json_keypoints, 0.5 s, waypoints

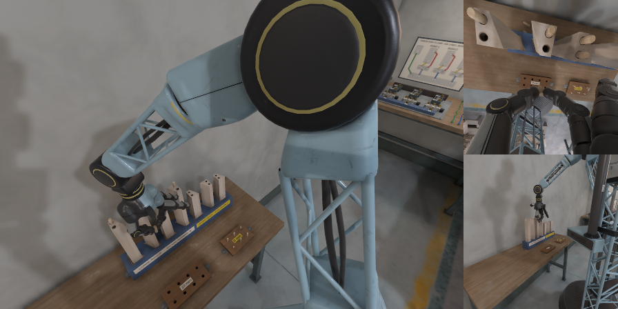R 429 391 304, 5 -6 -100, 68 -73 8, 6, tips 0 -15 176, 30 113 167, 0 14 179, -30 116 165. Base. Camera 25 192 908, 76 -10 -64, -13 -99 0
{"arm": {"points": [422.7, 398.1, 423.2, 420.3, 400.5, 302.6, 437.5, 381.9, 304.5], "thumb": [0.0, -14.8, 176.1], "index": [30.3, 112.7, 167.0], "middle": [0.0, 14.0, 178.7], "ring": [-30.3, 115.9, 164.6]}, "base": [0.0, 0.0, 0.000]}

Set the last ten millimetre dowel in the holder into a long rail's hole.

{"arm": {"points": [486.4, 455.2, 485.9, 485.2, 454.8, 365.5, 499.4, 440.8, 367.0], "thumb": [0.0, -11.1, 175.3], "index": [30.3, 117.8, 162.5], "middle": [0.0, 7.5, 176.5], "ring": [-30.3, 115.9, 164.7]}, "base": [0.1, 0.0, 0.000]}
